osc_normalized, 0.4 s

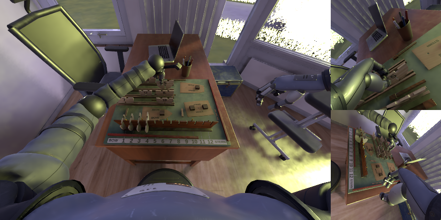R 383 -368 251, 0 0 -100, 65 76 0, 20, tips 15 29 125, 24 64 125, 6 64 125, -10 40 66, -21 39 60. L 680 25 98, 0 0 -100, -100 1 0, 1, tips 15 -38 124, 24 -54 125, 7 -53 126, -10 -40 64, -21 -39 58. Base. Head 0 54. Camera 133 0 568, 58 0 -82, 0 -100 0

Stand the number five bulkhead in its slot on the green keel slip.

[0.000, 0.000, 0.000, 0.000, 0.000, 0.000, 0.59, 0.000, 0.000, 0.000, 0.000, 0.000, 0.000, 0.000, 0.000, 0.000, 0.000, 0.000, 0.000, 0.000, 0.000, 0.000, -0.208, 0.021, 0.424, -0.001, 0.005, -0.324, 1.00, 0.000, 0.000, 0.000, -0.001, 0.007, -0.001, -0.001, 0.005, -0.007, 0.000, 0.000, -0.020, 0.003, -0.007, -0.015, 0.000, 0.000, 0.000, 0.000, 0.000]
